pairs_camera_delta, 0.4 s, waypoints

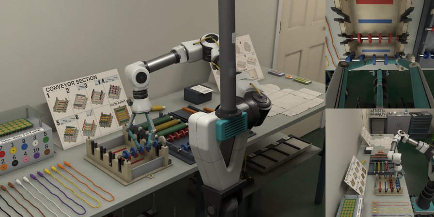R -68 149 1967, 10 95 29, 98 -15 16, 38, tips 0 -30 199, 27 17 199, -13 7 196. Base. Camera 1033, 1 -92 -39

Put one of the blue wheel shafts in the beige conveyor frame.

position x=-1 y=+28 z=+12 rotation rx=+0.2 ry=-0.1 rz=-0.3 grip=-15 thumb thumb_x=+0 thumb_y=+9 thumb_z=-2 index index_x=-11 index_y=-13 index_z=-4 middle middle_x=+0 middle_y=+0 middle_z=+0 | base forward=+0 left=+0 turn_left=+0.0
